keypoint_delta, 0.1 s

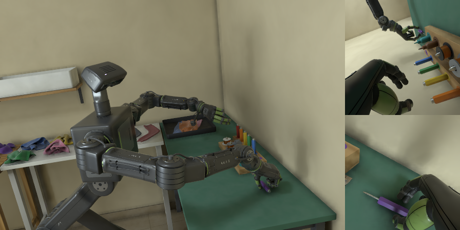R 298 641 1023, 1 97 23, 99 -4 14, 32, tips 14 24 124, 24 70 125, 6 70 125, -10 40 66, -22 39 60. L 227 488 1422, 93 34 -15, 13 9 99, 29, tips 15 -25 125, 24 -69 126, 7 -69 125, -10 -40 66, -21 -39 60. Base. Camera 663, -4 29 96, 99 12 0

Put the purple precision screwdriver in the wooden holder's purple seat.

R500505499t500500500i499500500m500500500l500500500 L500500500501500504500500496t500500500i500500500m500500500r500500500l500500500 B500500500
